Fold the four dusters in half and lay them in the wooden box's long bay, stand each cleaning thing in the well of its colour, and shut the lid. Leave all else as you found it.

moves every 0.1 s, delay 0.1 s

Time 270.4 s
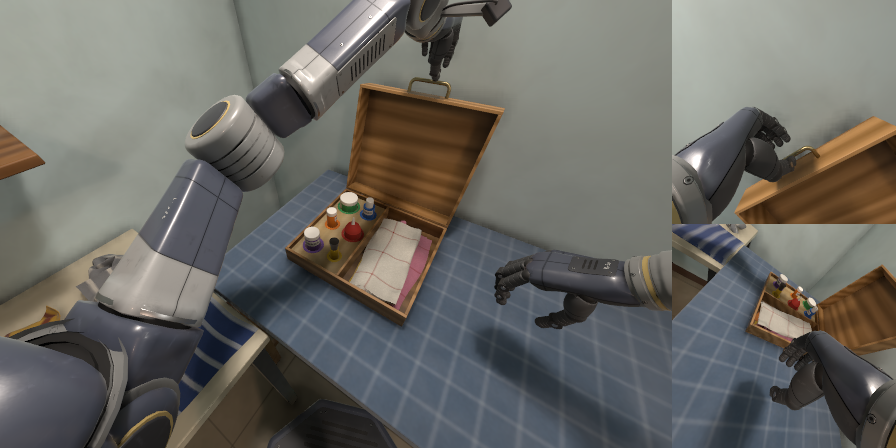C546 R574592291500600500432500573041t515519624i521575625m504575625r487575622l473578609e623569209 L555533396528587541452550428024t515472624i521434626m504433626r488432622l472431609e467538321 E511546

L498500499
hold
L499501500
L500503500
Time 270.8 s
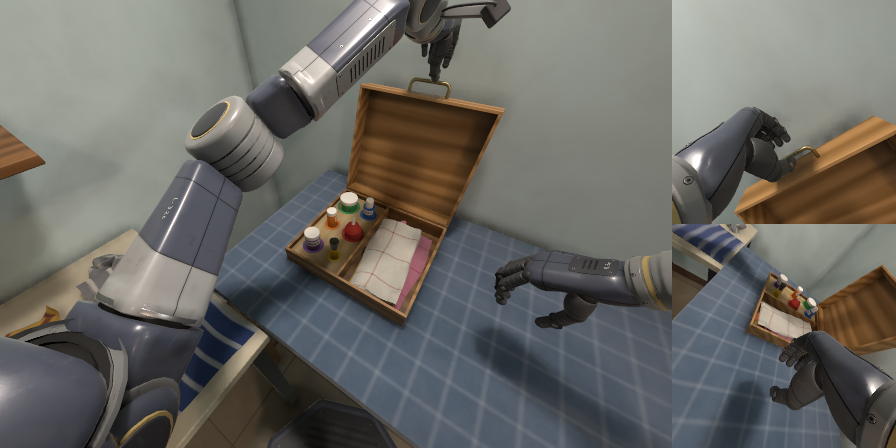C546 R574592291500600500432500573041t515519624i521575625m504575625r487575622l473578609e623569209 L555533396528587541452550428024t515472624i521434626m504433626r488432622l472431609e466538321 E511546

L501504501
L501504501
L500504501
L500504501
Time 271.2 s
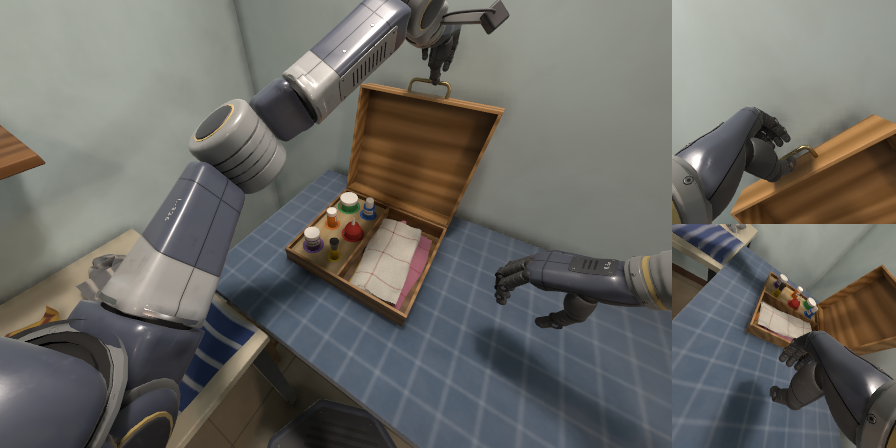C546 R574592291500600500432500573041t515519624i521575625m504575625r487575622l473578609e623569209 L556535397528587541452550428024t515472624i521434626m504433626r488432622l472431609e467539321 E511546

L500504501
L501505501
L501504501
L500504501
